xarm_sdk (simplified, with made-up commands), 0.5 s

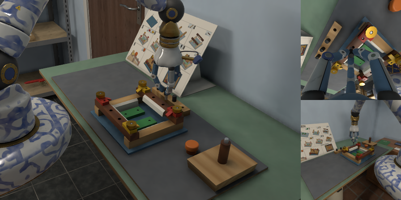R 539 -35 126, 1 -1 -100, -99 -16 0, 10, tips 0 -12 146, 12 7 146, -11 6 147. Base. Camera 1 -744 609, 48 71 -51, 84 -54 3
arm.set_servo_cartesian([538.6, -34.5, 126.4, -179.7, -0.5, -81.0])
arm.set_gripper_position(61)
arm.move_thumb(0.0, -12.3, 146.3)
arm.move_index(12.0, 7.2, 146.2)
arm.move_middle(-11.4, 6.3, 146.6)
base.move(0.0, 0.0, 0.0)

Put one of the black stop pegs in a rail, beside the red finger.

arm.set_servo_cartesian([527.3, -34.9, 114.6, -180.6, -0.5, -79.4])
arm.set_gripper_position(0)
arm.move_thumb(0.0, -4.3, 142.2)
arm.move_index(2.0, 1.2, 140.2)
arm.move_middle(-0.3, -0.7, 140.5)
